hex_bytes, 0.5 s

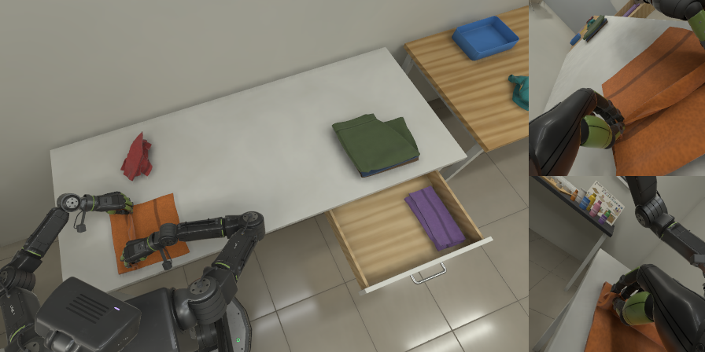R -521 1236 228, -39 91 -14, -87 -41 -28, 0, tips 14 52 118, 24 61 126, 3 61 127, -12 54 122, -27 54 109. L -589 1237 431, 13 99 4, -94 13 -31, 0, tips 19 -48 121, 21 -61 127, 5 -55 125, -12 -51 122, -28 -53 110. Base. Camera 2066, -2 90 43, 100 2 0

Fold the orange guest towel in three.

80586682084581A809FFF80080080080080080080080080080080080080080080080185C7F77CB8187E9FFF800800800800800800800800800800800800800800800800800800
